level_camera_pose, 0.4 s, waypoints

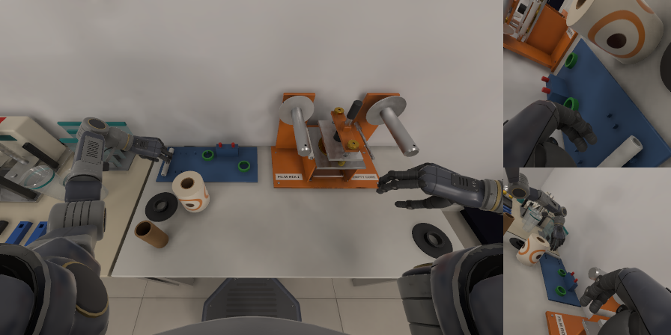R 338 408 208, -41 88 24, -77 -47 44, 49, tips 15 15 125, 24 79 126, 6 79 125, -10 40 66, -21 39 59. L -365 606 471, 4 96 29, -100 4 1, 30, tips 15 -24 124, 24 -69 125, 7 -69 125, -10 -40 66, -22 -39 59. Base. Head 0 54. Camera 671, 0 81 58, 100 0 0
R584602302459588524423453544049t500500500i500500500m500500500r500500500l500500500 L409651368504596529400504501030t500500500i500500500m500500500r500500500l500500500 B500500500 E500500

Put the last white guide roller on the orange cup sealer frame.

R584602302459588524424453544049t500499500m500500501 L409662368503596529400503501032t500501500i499498500m500498500l500500499
